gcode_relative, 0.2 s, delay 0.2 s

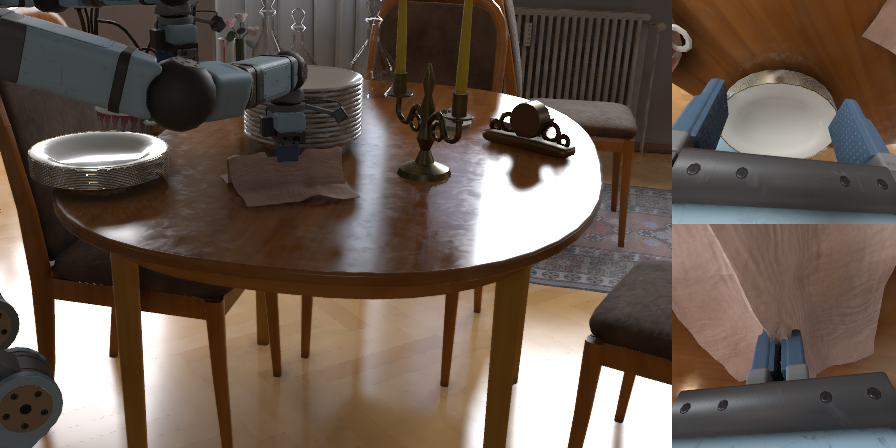R 701 -252 826, -3 -6 -100, -30 -95 7, 2. L 589 -9 959, 0 0 -100, 0 -100 0, 94. Camera -72 -1656 1315, 50 79 -35, 85 -53 2

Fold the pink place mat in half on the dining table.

T1 G91 G1 X2.0 Y8.8 Z25.5 A-2.5 B0.6 C0.0 S2.5
T2 G91 G1 X0.0 Y-0.1 Z0.0
